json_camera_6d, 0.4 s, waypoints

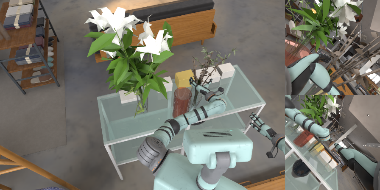R 591 186 1110, -10 19 98, -31 -94 15, 25, tips 47 87 62, 23 121 82, 4 128 86. L 352 -98 1285, 17 -79 59, 98 9 -15, 81, tips 13 20 98, 18 -98 99, 4 -99 100. Camera 2037, -6 -61 -79
{"right": {"position": [0.591, 0.186, 1.110], "rotation": [-0.944, 0.292, -0.151, -0.314, -0.938, 0.148], "gripper": 0.025, "thumb": [0.047, 0.087, 0.062], "index": [0.023, 0.121, 0.082], "middle": [0.004, 0.128, 0.086]}, "left": {"position": [0.352, -0.098, 1.285], "rotation": [-0.063, -0.606, -0.793, 0.984, 0.094, -0.151], "gripper": 0.081, "thumb": [0.013, 0.020, 0.098], "index": [0.018, -0.098, 0.099], "middle": [0.004, -0.099, 0.100]}}

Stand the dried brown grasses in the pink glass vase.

{"right": {"position": [0.591, 0.186, 1.110], "rotation": [-0.944, 0.293, -0.150, -0.314, -0.938, 0.149], "gripper": 0.025, "thumb": [0.047, 0.087, 0.062], "index": [0.023, 0.121, 0.082], "middle": [0.004, 0.128, 0.086]}, "left": {"position": [0.353, -0.103, 1.289], "rotation": [-0.063, -0.609, -0.791, 0.983, 0.097, -0.153], "gripper": 0.081, "thumb": [0.013, 0.020, 0.098], "index": [0.018, -0.098, 0.099], "middle": [0.004, -0.099, 0.100]}}
